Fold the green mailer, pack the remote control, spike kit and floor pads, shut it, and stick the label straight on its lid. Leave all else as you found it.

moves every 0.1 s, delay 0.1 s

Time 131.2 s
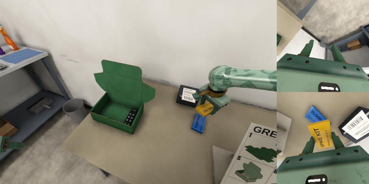C544 R581616339519598510455500589054e621539287 L379614292491593537403499477060e361543206

R442489478499489501500
R443489478500489500500
R441490480500489500500e463485533
R440491484500489501500
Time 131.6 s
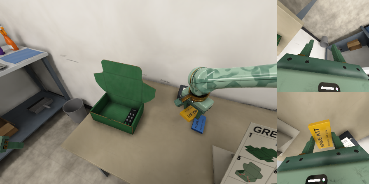C544 R557611330518598512441500581054e612535297 L379614292491593536403499477060e361543206

R440495493500489501500
R439499502499488501500
R439502511499488500500
R440504517500489501500
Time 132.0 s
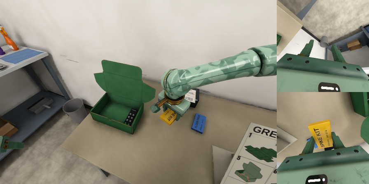C544 R532609327515598515429501570054e591530311 L379614292491593536403499477060e361543206

R441506520501489501500
R442506520501489501500
R441505521500489501500
R441505521500488501500
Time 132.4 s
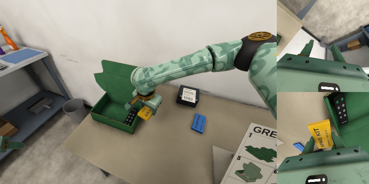C544 R507612335513598517418501558054e568533319 L379614292491593536403499477060e361543206

R442506521501488501500
R444506520501489501500
R449505518501490501500
R457504515501492501500
